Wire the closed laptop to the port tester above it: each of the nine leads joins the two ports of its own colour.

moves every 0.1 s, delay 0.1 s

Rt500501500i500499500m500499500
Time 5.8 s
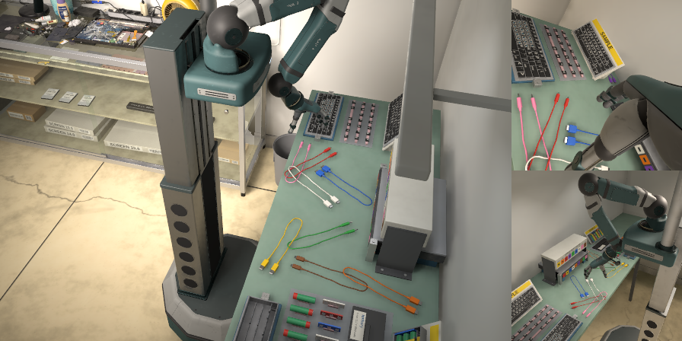C544 R547764583500600500595500533096t515488623i521606624m504606625e561633584

R509498499498500503500t500512501i500488501m500488500
R523495498496501508500t500512501i500486501
R539492497493501514500t500514501i500487500m500488500
R551489496492500518500t500512500i500489500m500488500
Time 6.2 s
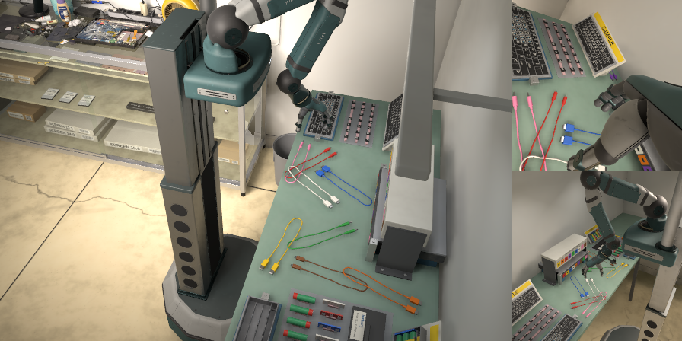C544 R555763582489599495594512531077t515501624i521591625m504594625e557621579

R553484488491499519500t500512500i500488500m500488500
R547480476491498519500t500512500i500488500m500488500
R533478463492497517500t500511500i500488500m500488500
R519477453494496513500t500510500i500488500m500488500
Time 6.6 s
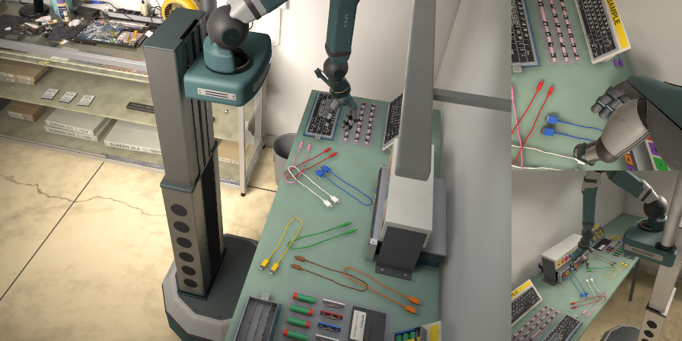C544 R574754573464591482586540530046t515516625i521576625m504578625e552608567

R510477449496496511500t500509500i500488500m500488500
R507478447497496510500t500510500i500495500m500493500
R500481447498497508500t500505500i500496500m500494500
R490484447499499505500t500504500
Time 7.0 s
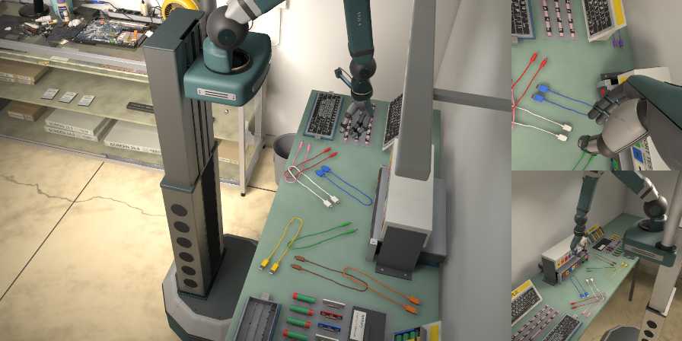C544 R577744548452584475578554532024t515526625i521565626m504566626e549603553

R477489449499503501500t500504499i500496499m500498499
R466493453499506497500t501513496i500491497m500495498
R460496456498509496500t500505499i500497499m500498499
R460497457498511495500t501509498i500495499m500497499
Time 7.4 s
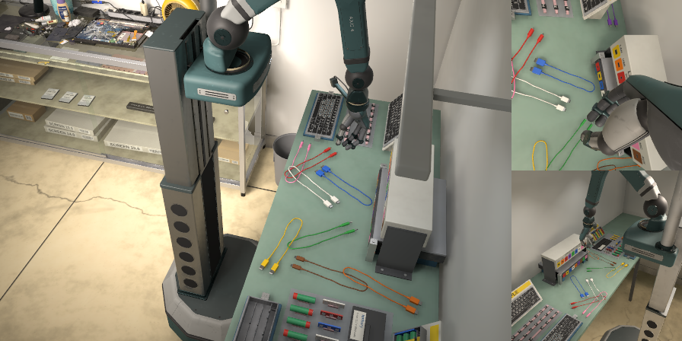C544 R563741529453585478583552523011t516535623i521559624m504562624e541597540

R460498456497512495500t499494502i500505502m500502501
R460498456497512495500
R459498456496513496500i500505501
R459497455496513496500
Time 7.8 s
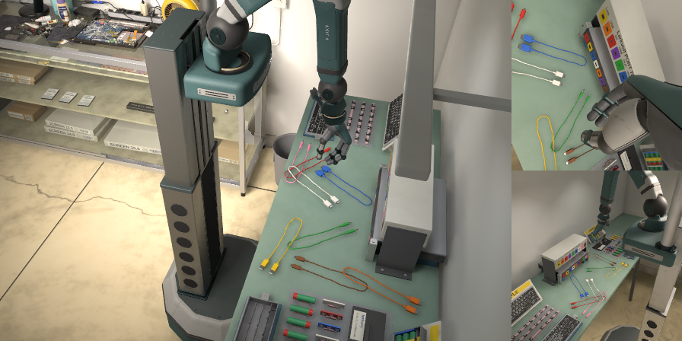C544 R549740513455587482588547507018t515530624i521563625m504564625e532594527

R462498459496512497500
R468498466496511498500
R479499478497507499500
R490500490
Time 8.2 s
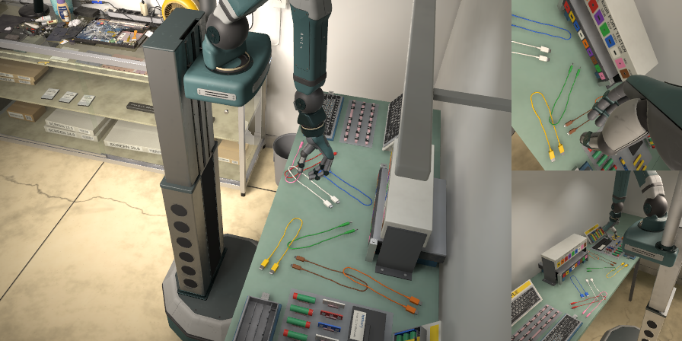C544 R537739500456588485590544491019t515529624i521564625m504564625e523593518

hold
R499500499
hold
hold
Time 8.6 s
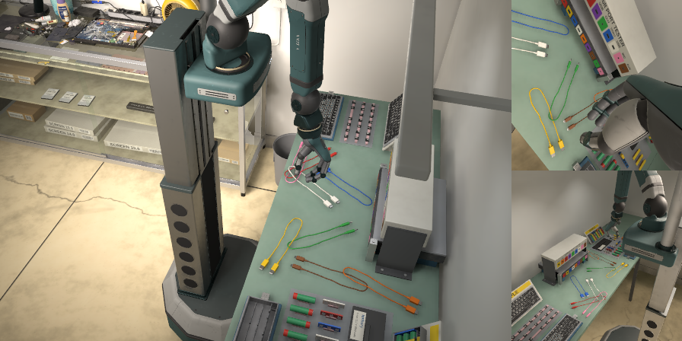C544 R537739499455588484589544491020t515529624i521564625m504564625e523593517

R499512493501503501500
R499525486502506502500
R498537478503508503500
R498544474504508503500
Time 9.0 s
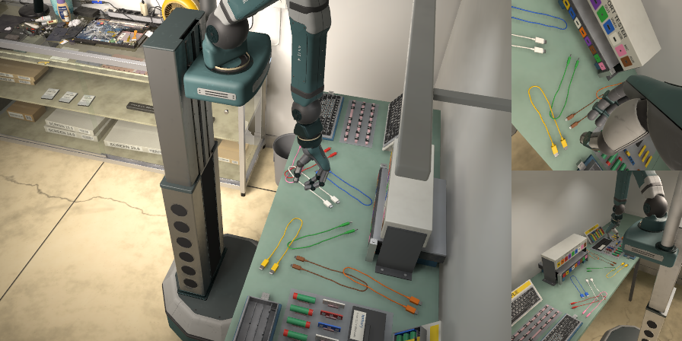C544 R536748494452587490588546486020t515529624i521564625m504564625e527601509

R497547473504509503500
R497547473504509503500
R497547473504509503500
R497547473504508503500
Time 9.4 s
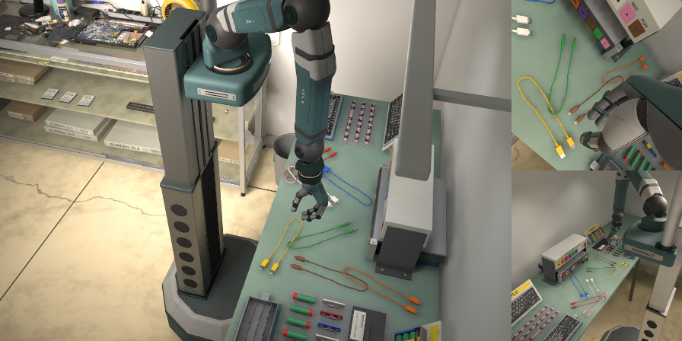C544 R535769483448585503583552478020t515529624i521564625m504564625e530622494

R497547473504508503500
R497547473504508503500
R498547473504507502500
R498545474504507502500
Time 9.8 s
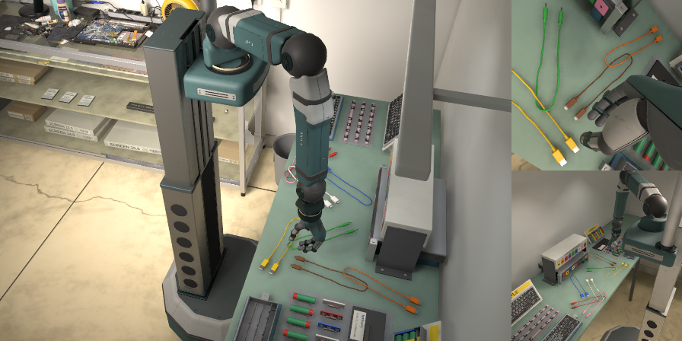C544 R534789471445582516577557473020t515529624i521564625m504564625e528644485

R498539478503506502500
R498530483502504501500
R499517490501502501500
R500505496500501500500
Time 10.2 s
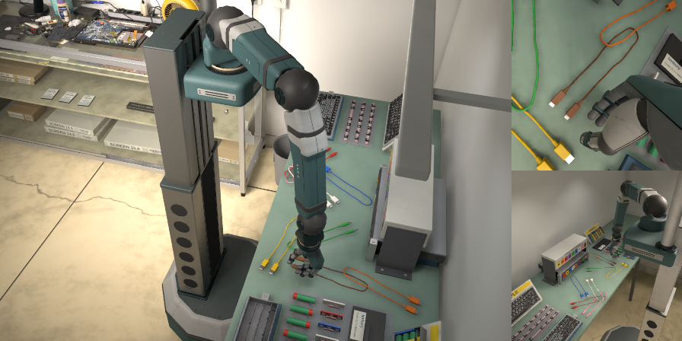C544 R533802464444580523574561470020t515529624i521564625m504564625e525659482

hold
hold
Rt508507500i500493500m500493500
Rt517516497i499483495m501480489
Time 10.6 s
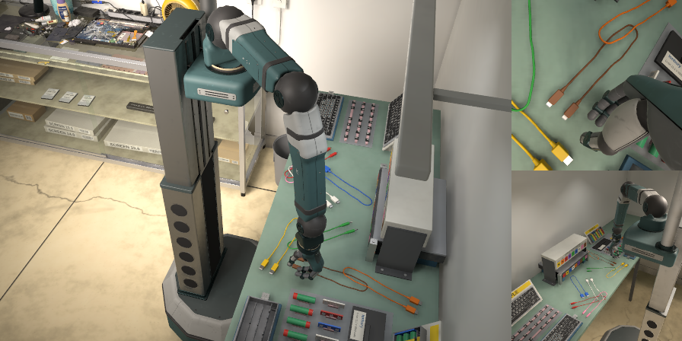C544 R533802464444580523574560470017t517531624i521562625m504563625e525659482

Rt516515497i499483494m501480489
Rt514509497m500482487
Rt511504498i500495498m500484486
Rt510502498m500486484
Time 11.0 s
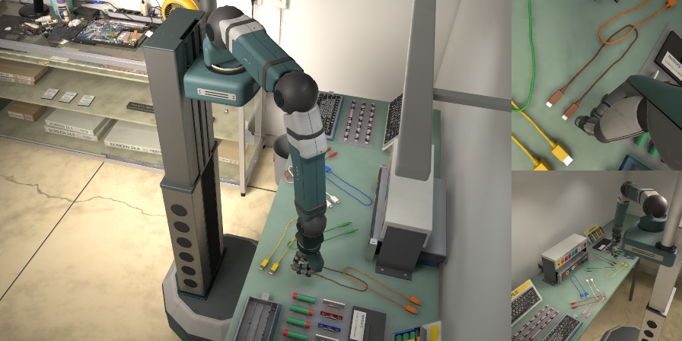C544 R533802464444580523574560470000t536544622i520546620m505537609e525659482

Rt508501498m501489485
Rt508501498m500494488
Rt508500498m500497490
Rt506500498m500500492
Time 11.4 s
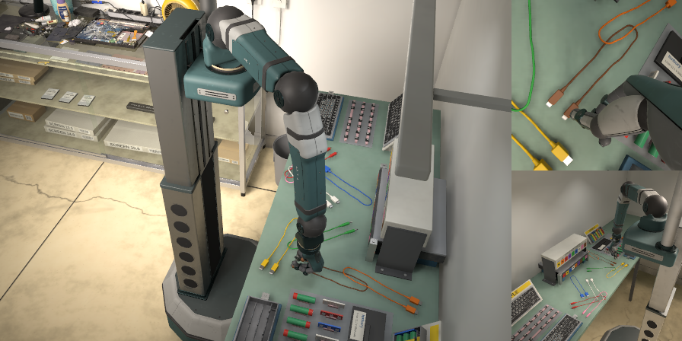C544 R533802464444580523574560470000t549545619i520545620m505526590e525659482

Rm500501493
Rm500502494
R500501501m500501498
R502504506m500501498
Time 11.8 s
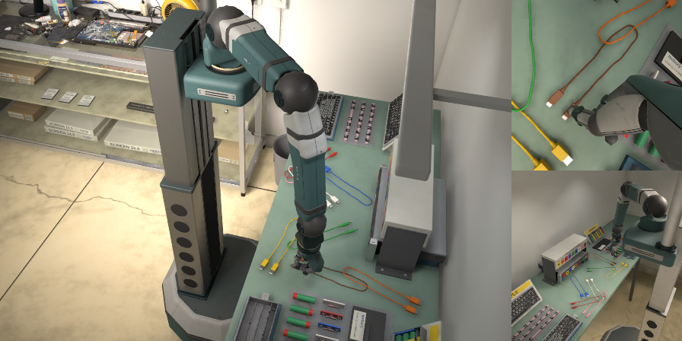C544 R533802464444580523574560470000t551545618i520545620m505528583e525659482

R505507513m500500498
R507511519t500501500
R508514522500501500500m500501498
R507515518m500501498
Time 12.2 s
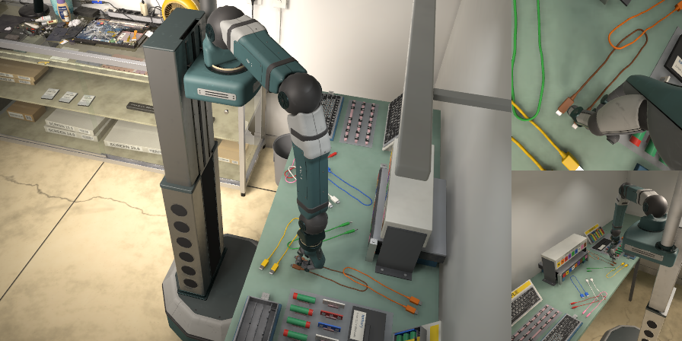C544 R536807472444580523574560469000t551545618i520545620m505528581e529662485

R505515511m500501498
R502513505m500501498
R500510501m500501498
R500508500m500501498
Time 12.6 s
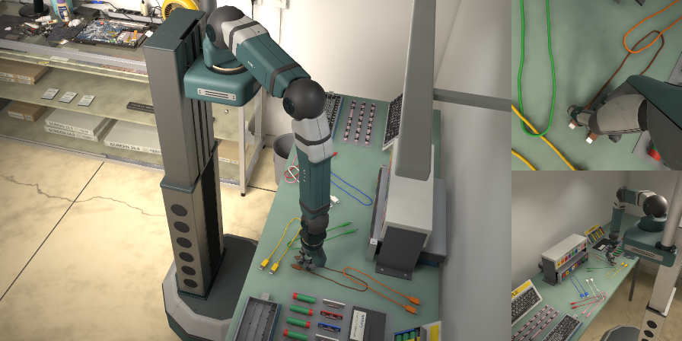C544 R537812474444580523574560469000t551546618i520545620m505529578e531667486

R500506500m500501498
Rm500501498
Rt500498500i500502501m500501498
Rt501496501i501504502m500501498
Rt501495501i501505502m500501498
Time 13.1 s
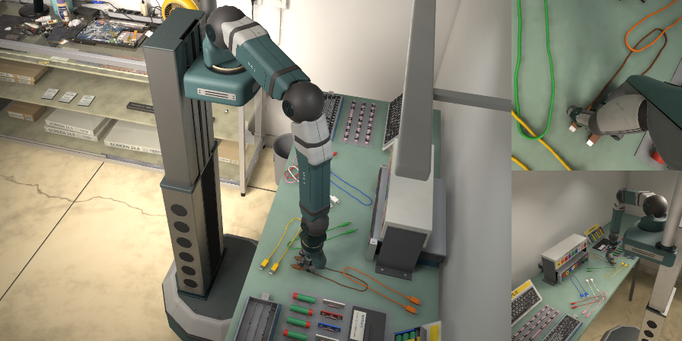C544 R537813474445580523574560469000t551543618i520543619m505531575e531669486

Ri501505502m500501498
R499500501t500501499m500501498
R499499501t500504499i500506503m500501498
Rt500504499i500506503m500501498
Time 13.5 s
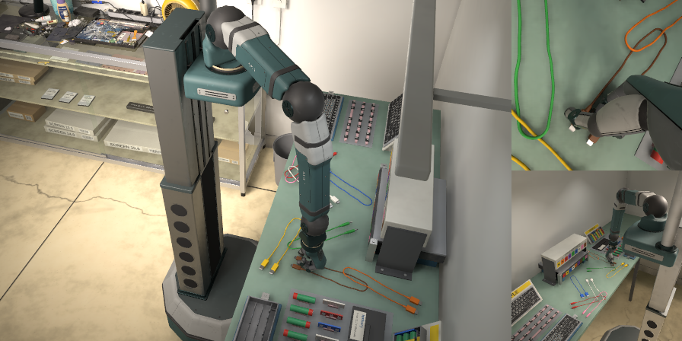C544 R537813474445580523574560469000t552542618i521545619m505533572e531668486

Rt500504499i500506503m500501498
R500500500t500502499m500501498
Rm500501498
Rm500501498
Rt500501500i501504502m500502499
Ri501503502m500502499
Rm500502499
R500500500m500501499
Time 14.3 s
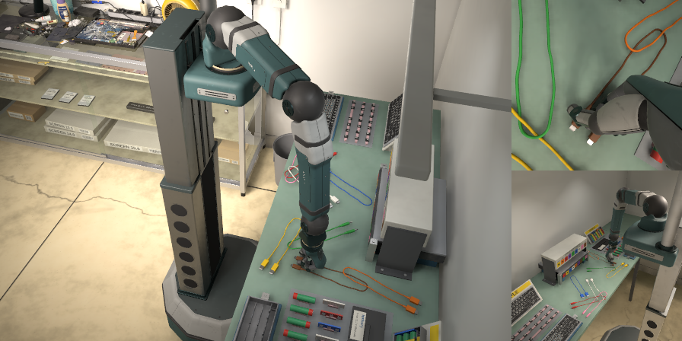C544 R537813474445580523574560469000t552546617i521546620m505537568e531668486

Rt500499500i500503501m500501498
Rm500501498
R500500500i500502500m500501498
Rm500502499
Rt500501500i499500500m500502499
Rt495502501m500502499
Rt491503502i500498500m500501499
Rt491502502
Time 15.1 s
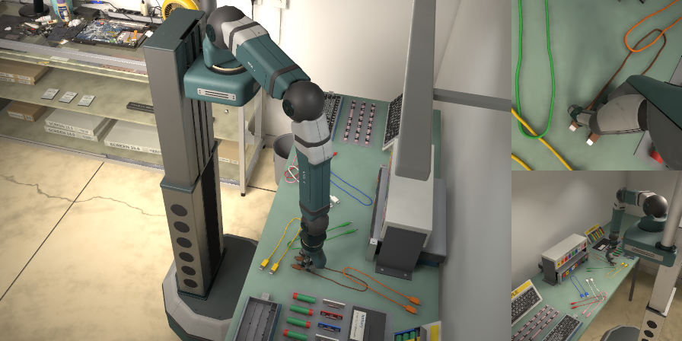C544 R537813474445580523574560469000t546547619i520545620m505540564e531668486

Rt491501502i501499500
Rt491499502
Rt491497502
Rt491498502i500502500
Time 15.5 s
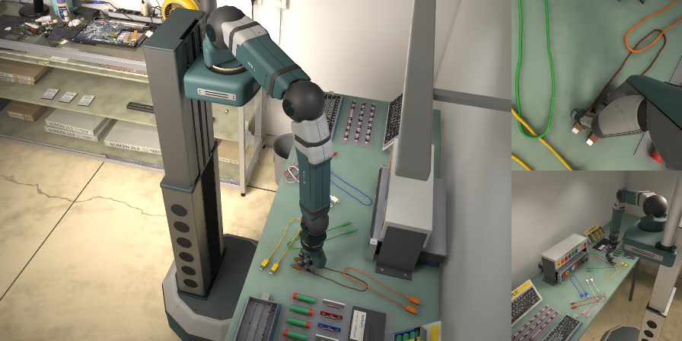C544 R537813474445580523574560469000t544544620i521545620m505540564e531668486

Rt491504500i500503500
Rt492509498
Rt492512496
R500500500t492510497
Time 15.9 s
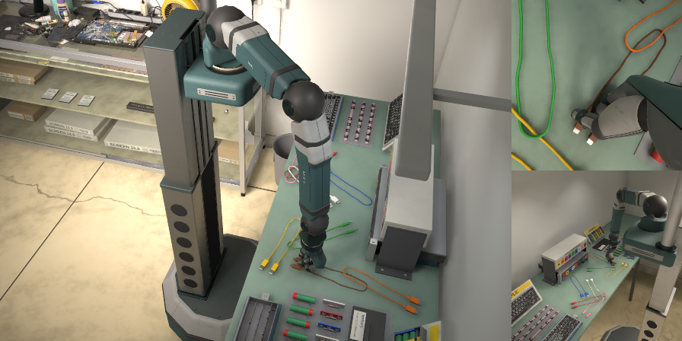C544 R537812474445580523574560469000t544548618i520547619m505540564e531668486

hold
hold
R500497500
R500493500
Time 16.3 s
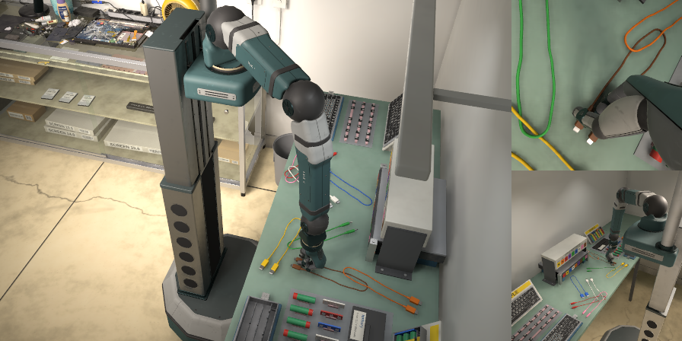C544 R537812474445580523574560469000t543550617i520548620m505540564e531667486

R500485501500501500500
R501480502500504500500
R502483508500514500500
R503490515500525500500
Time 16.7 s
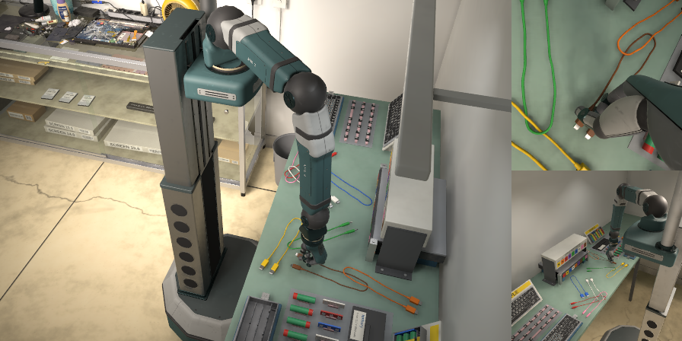C544 R537805477449580531569560459000t541554616i521550621m505540564e531660486

R504495519500531500500
R504498519500532500500
R503500520501532500500
R502501521501532500500
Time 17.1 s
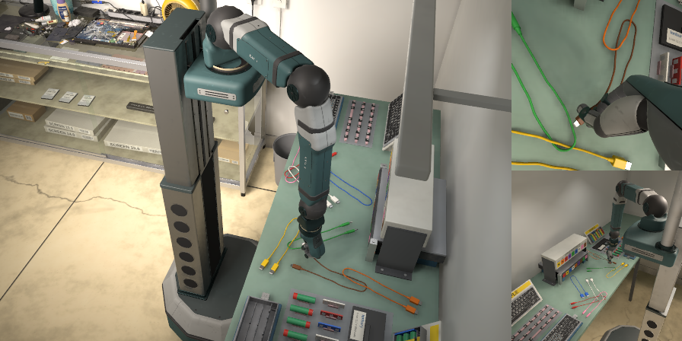C544 R539804485465580549546560435000t541556615i520549620m505540564e533657487

R503501521500531500500
R503501521500531500500
R503500522500532500500
R503500523500532500500
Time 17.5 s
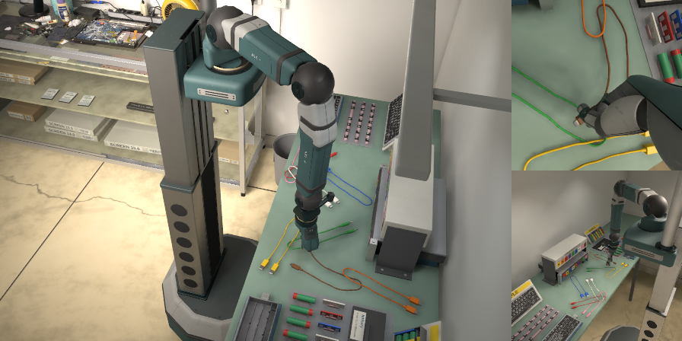C544 R541804495491580559512560421000t541556615i520549621m505540564e536657489

R503501524500532500500
R504501525500531500500
R507503528500531500500
R511505530500530500500
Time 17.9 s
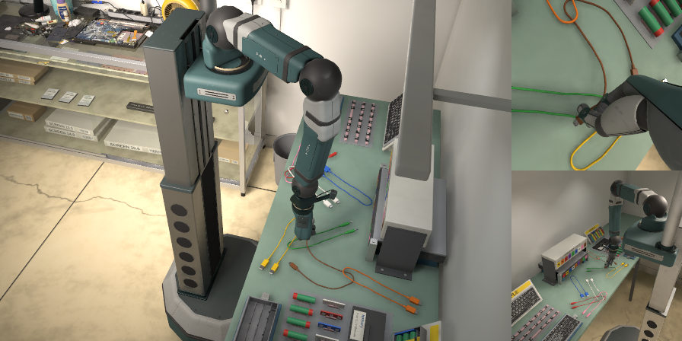C544 R544805505519580557475560424000t541556615i521549621m505540564e542657495

R515508529500526500500
R518510528500521500500
R518511525500516500500
R516511522500512500500
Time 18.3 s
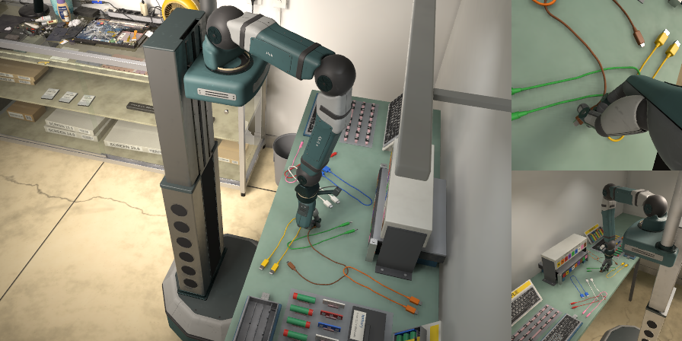C544 R552809517536580548453560436000t541556615i521549621m505540564e552662506

R513509515500507500500
R509507510500503500500
R507506507
R506507506500498500500
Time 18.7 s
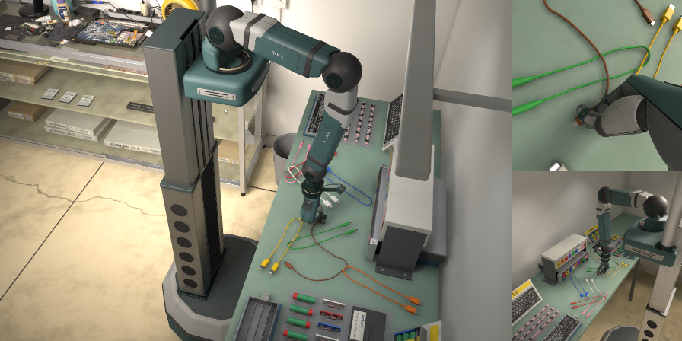C544 R556811522540580546448560439000t542554616i520545619m505540564e557664513

R504506505t494502500i501504502
Rt497502500
Rt496501501i501507504
R499505501501500501500t495501501i500506503
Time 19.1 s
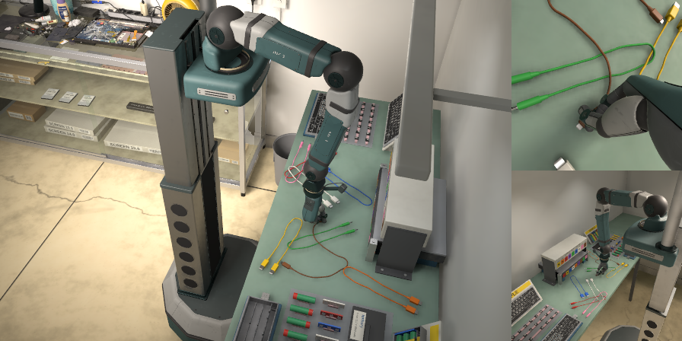C544 R557812523539580546450560438000t539555616i520541617m505540564e557665514

hold
hold
R500500500500500500500t497501501
hold
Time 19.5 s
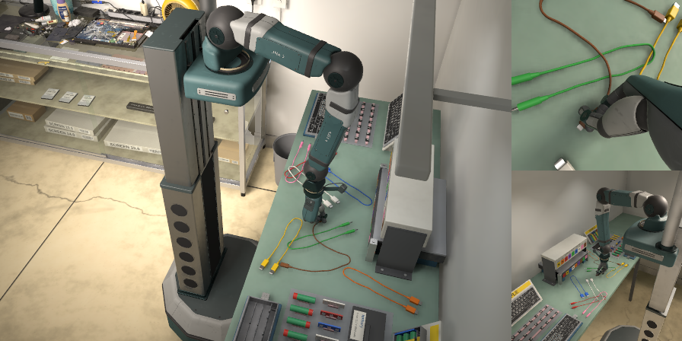C544 R557811523540580546450560438000t537555616i520542617m505540564e557665514

R501501500t498501500
Ri501504502
hold
Rt498500500
R500496500
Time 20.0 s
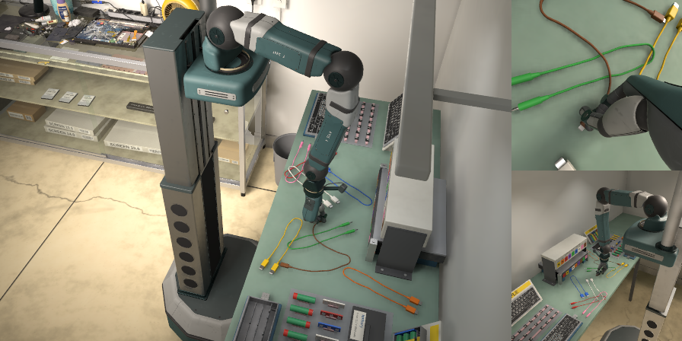C544 R558811523540580546449560438000t536556616i520542617m505540564e557665514

R500488500
R500478499
R500471499i500502501
R500478500
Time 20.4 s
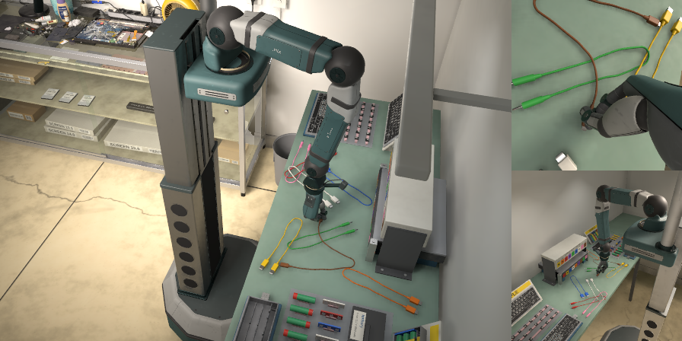C544 R558803523540580546449560438000t536556616i521545618m505540564e557656514

R500491500
hold
hold
R500500500t500491505i500500501
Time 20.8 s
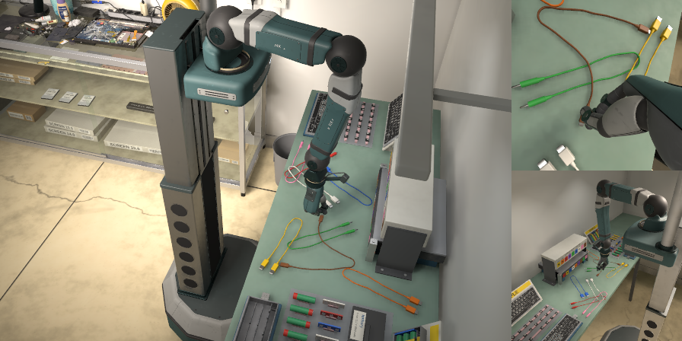C544 R558801523540580546449560438000t535556616i521545619m505540564e557654514

Rt504489505
Rt505490504
Rt506495501
Rt506498499
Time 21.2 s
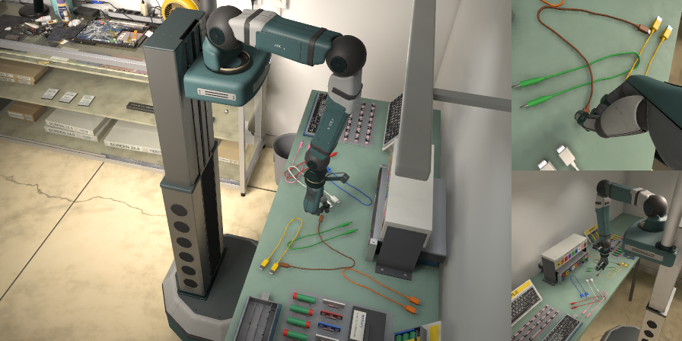C544 R558801523539580546449560438000t540546621i521545620m505540564e557654514

Rt507500498
Rt507500498
Rt506500498
Rt503500499
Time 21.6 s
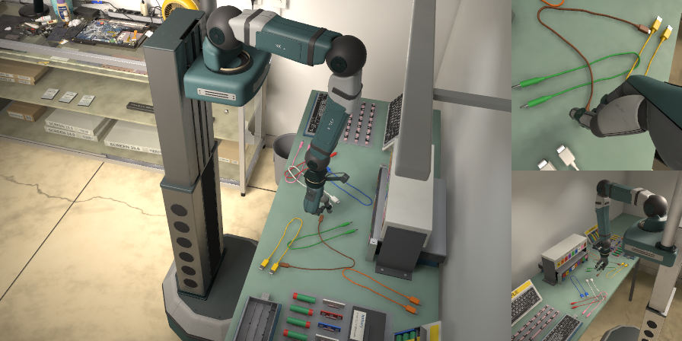C544 R558801523539580546449560438000t548545619i521545620m505540564e557654514

hold
hold
R494500488500492500500
R487500475500483500500
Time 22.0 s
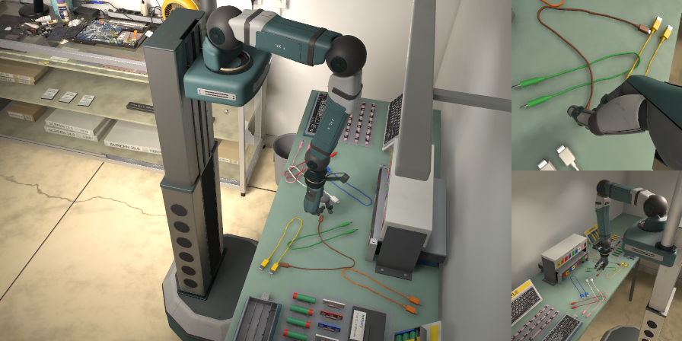C544 R557801521537580547452560436000t550545618i521545620m505540564e556654512

R482500463500475500500
R480501458500469500500
R479501457500467501500
R480501460500466501500
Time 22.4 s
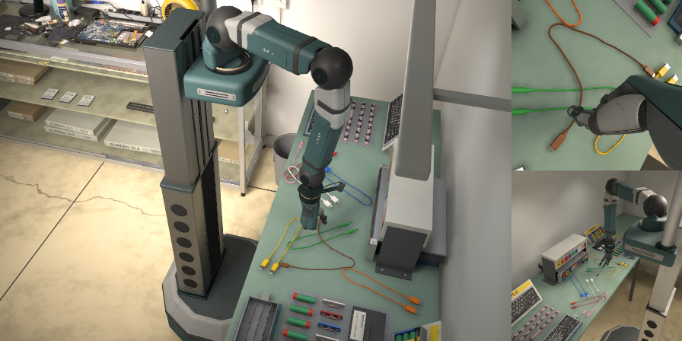C544 R548801504514580558482560422000t550545618i521545620m505540564e543654496

R481500462500466500500
R482500463500466500500
R482501464500466500500
R483501466500467500500
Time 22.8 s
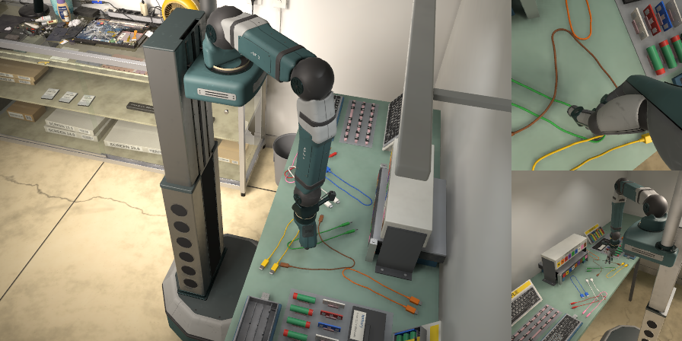C544 R539801488484580558521560423000t550545618i521545620m505540564e532654487

R483500467500466500500
R483500468500466500500
R483501469500466500500
R484501470500467500500
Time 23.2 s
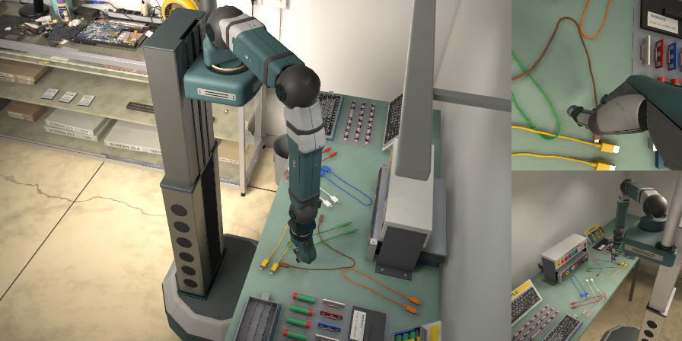C544 R531802474458580544555560442000t550545618i521545620m505540564e525656482

R484500470500466500500
R484500471500467500500
R486501475500472500500
R489501481500478500500
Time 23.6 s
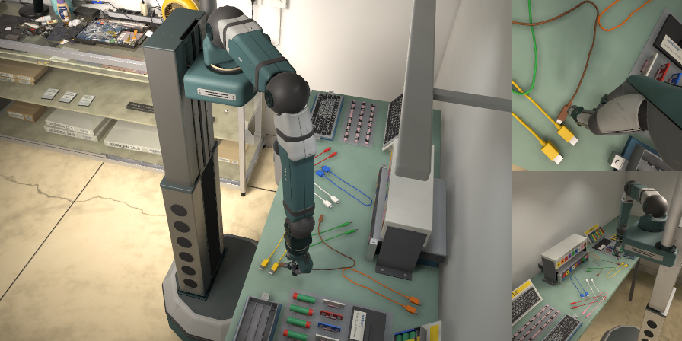C544 R524802461443580521575560473000t550545618i521545620m505540564e519659479

R494500490500487500500
R498499497
hold
hold
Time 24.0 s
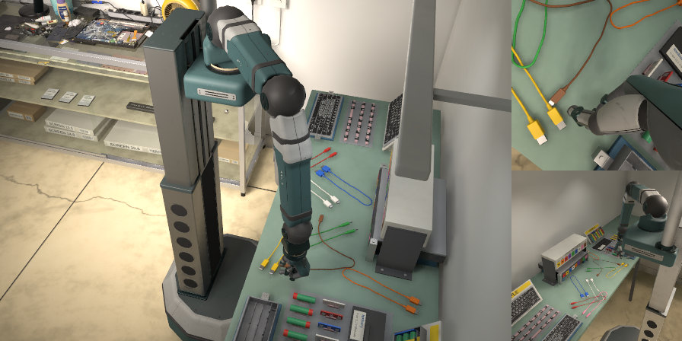C544 R522802458441580514578560482000t550545618i521545620m505540564e518659478

R502504506
R504508513499501500500
R506511520
R506513522500501500500
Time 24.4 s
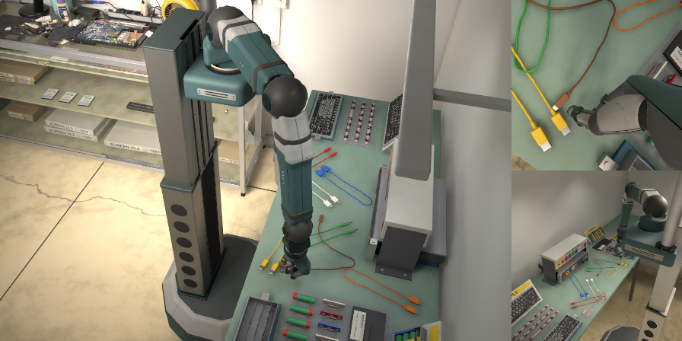C544 R524805464442580514578560481000t550545618i521545620m505540564e520660479

R505515518
R503515512
R502513506
R501510501
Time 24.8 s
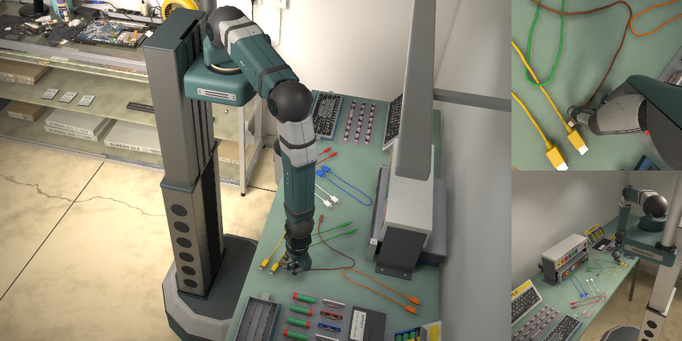C544 R525811468442580515577560481000t550545618i521545620m505540564e523666481

R500507500
R500505500
hold
R500501500
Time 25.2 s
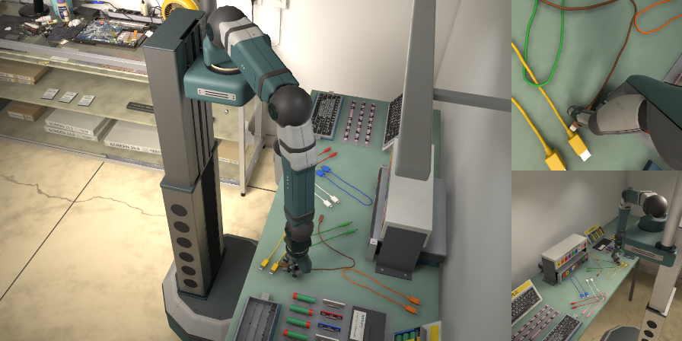C544 R525813468442580515577560481000t550545618i520545619m505540564e523668481

hold
Ri500501501
Ri500502501
hold
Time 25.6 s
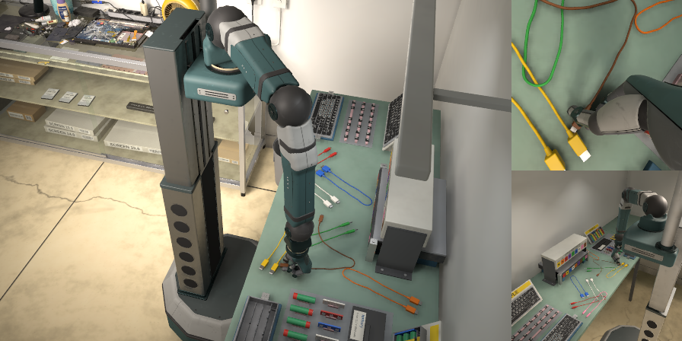C544 R525813468442580515577560481000t550545618i520545619m505540564e523668481

Ri500503501
Rt491503501
Ri500504502
Rt491503501
Rt491504501
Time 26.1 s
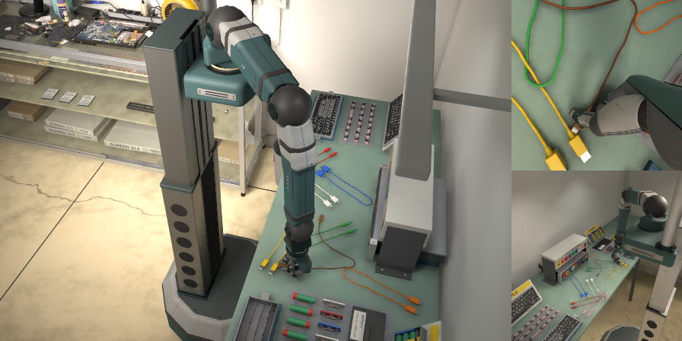C544 R525813468442580515577560481000t545546619i520546620m505540564e523668481

Rt491504500i501502501
Rt491504500i501501501
Rt491506499i501500501
hold
